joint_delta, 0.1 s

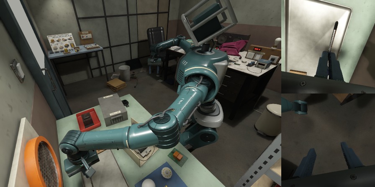R joints 107 63 -104 124 -83 87 135, 372 -248 169, 1 1 -100, 97 25 1, 56. L joints 100 76 -114 63 -82 79 127, 420 621 89, -1 1 -100, 62 78 0, 5. Torso joints 372. Base. Camera 112 789 662, 30 -77 -56, -94 -34 -3

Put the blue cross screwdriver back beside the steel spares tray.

L489497499495506489497495 B500500500
